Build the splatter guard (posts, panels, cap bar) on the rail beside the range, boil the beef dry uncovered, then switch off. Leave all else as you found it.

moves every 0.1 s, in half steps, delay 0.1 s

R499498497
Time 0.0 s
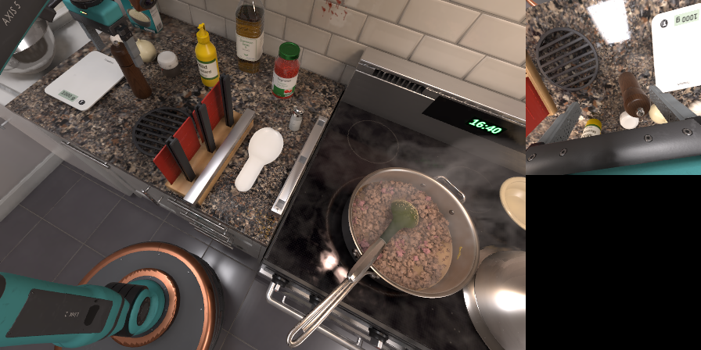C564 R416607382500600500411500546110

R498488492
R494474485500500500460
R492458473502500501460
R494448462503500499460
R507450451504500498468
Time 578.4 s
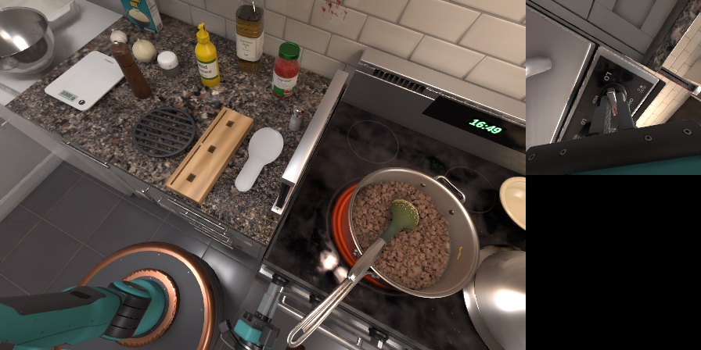C564 R518667251546500589441425530011

hold
hold
hold
hold
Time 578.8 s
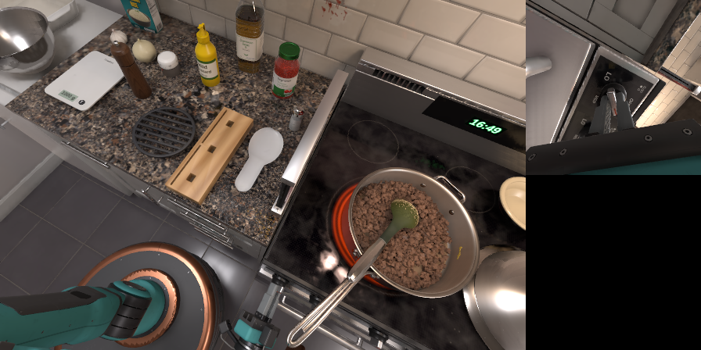C564 R518667251546500589441425530011

hold
hold
hold
hold
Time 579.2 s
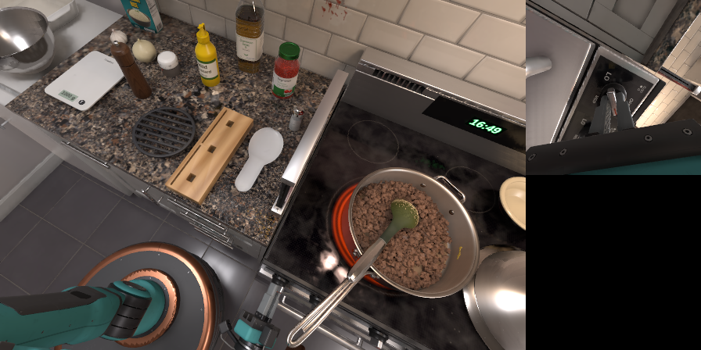C564 R518667251546500589441425530011

hold
hold
hold
hold
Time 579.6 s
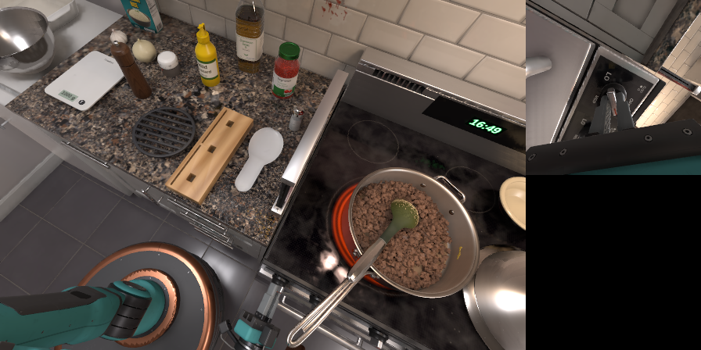C564 R518667251546500589441425530011

hold
hold
hold
hold
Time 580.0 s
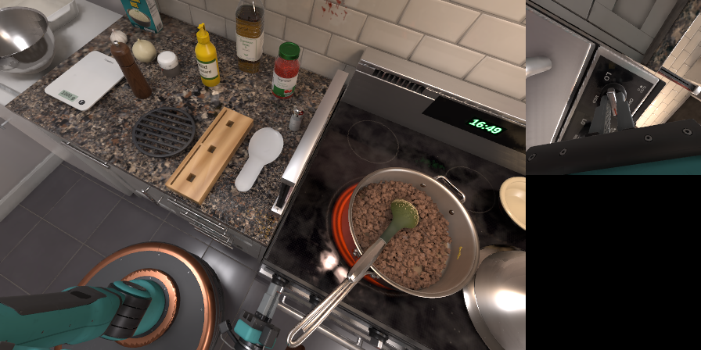C564 R518667251546500589441425530011

hold
hold
hold
hold
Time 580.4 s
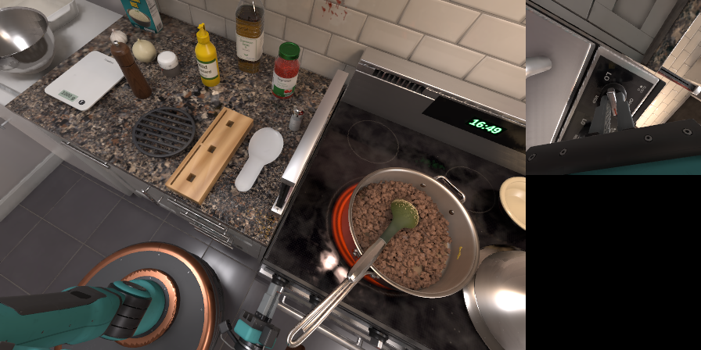C564 R518667251546500589441425530011

hold
hold
hold
hold
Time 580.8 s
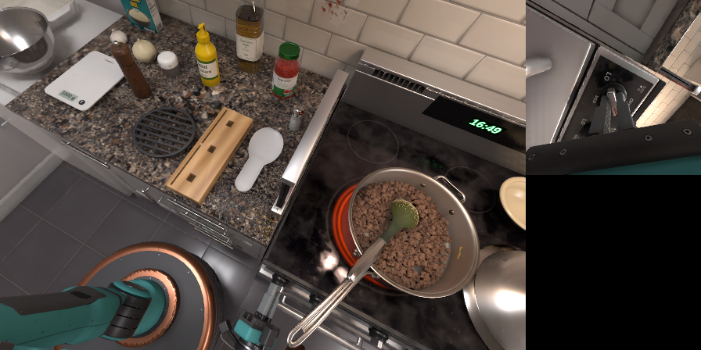C564 R518667251546500589441425530011

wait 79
R499498497493500487500
R499498497485500469500
R499498497472500443500
R499498497460500420500
R498498499454500407500
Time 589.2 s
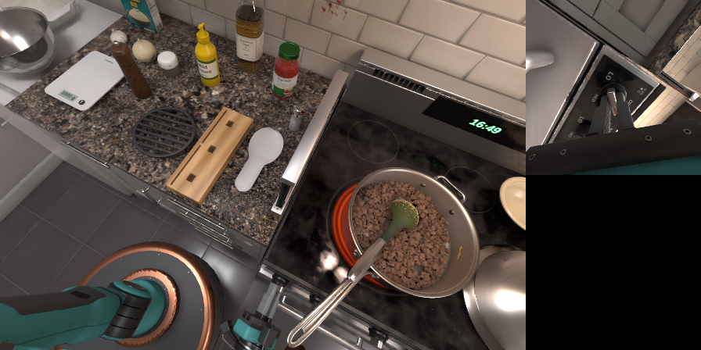C564 R518667251546500589433434535011

R498498499453500404500
R498498499459500417500
R498498499469500437500
R498498499480500461500
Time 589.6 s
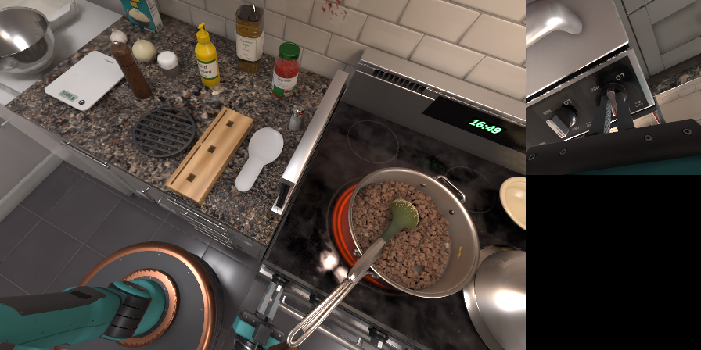C564 R518667251546500589413482545011

hold
R498498499496500491500
hold
hold
